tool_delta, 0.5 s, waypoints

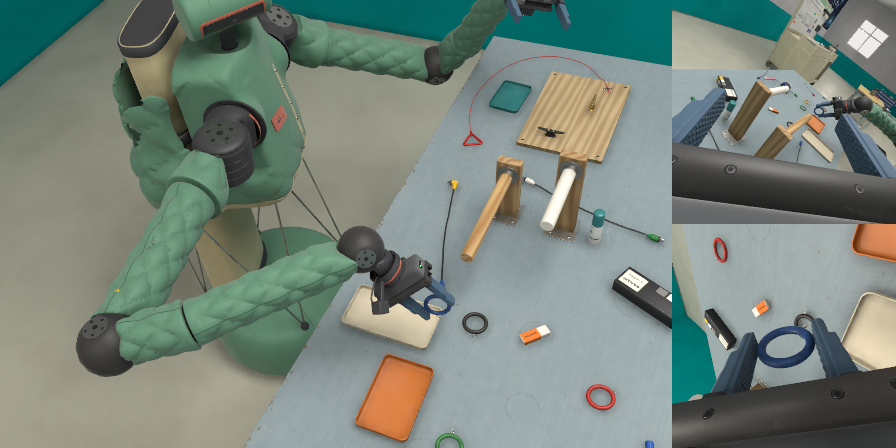R 48 1170 817, 64 76 -14, -76 65 0, 54. L 348 950 1426, 6 7 -100, -94 -33 -8, 110. Camera 1315, -10 74 67, 99 13 0

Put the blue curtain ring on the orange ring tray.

R583567488472537452490 L500500500500500500500
